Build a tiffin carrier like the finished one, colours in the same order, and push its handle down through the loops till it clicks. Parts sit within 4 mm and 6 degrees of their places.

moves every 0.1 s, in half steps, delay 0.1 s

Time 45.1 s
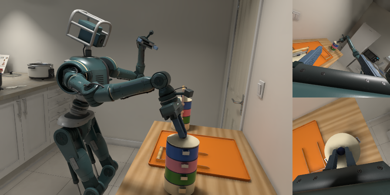C513 R533577440542589484462501407023e444552476 L500500626524513404411463473110e483565701

hold
hold
R500502500500500500519
hold
hold
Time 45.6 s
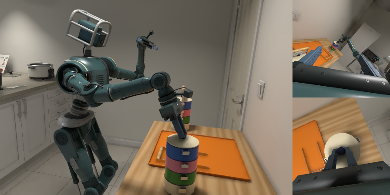C513 R533578440542589484463501407035e444552476 L500500626524513404411463473110e483565701

hold
hold
hold
R500488500
R500468500
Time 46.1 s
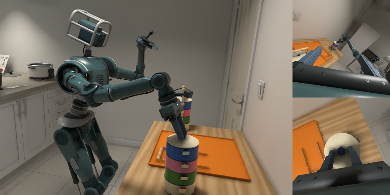C513 R533577440542589484462501407042e444551476 L500500626524513404411463473110e483565701

R500444503500498500500
R498426507500496500500
R497432520499488501487
R493458539500478503500
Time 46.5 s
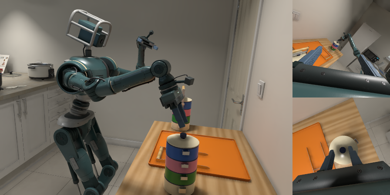C513 R533563442543589485467500406039e446544478 L500500626524513404411463473110e483565701

R490486553498470504500
R487502559498466504500
R488514561498464504500
R489520558498464504500
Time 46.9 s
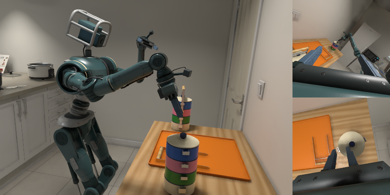C513 R530562455543590495491498400029e442547475 L500500626524513404411463473110e483565701

R490528553498464504500
R490536551498464504500
R490542548497464506500
R489548544498464507500
